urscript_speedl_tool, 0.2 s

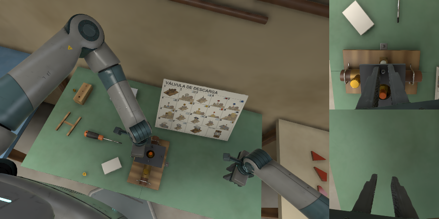R 378 890 133, 0 100 0, 48 0 88, 31. L -25 898 233, 0 100 0, 8 0 100, 18. Base. Camera 1037, 9 89 45, 100 -10 0

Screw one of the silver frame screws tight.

speedl(in_tool([0.000, 0.000, 0.000, 0.00, 0.00, 0.00]), a=5) # right
rq_move(194) # right
speedl(in_tool([0.004, 0.000, -0.002, -0.03, 0.00, -2.06]), a=5) # left
rq_move(210) # left
set_base([0.000, 0.000, 0.00])
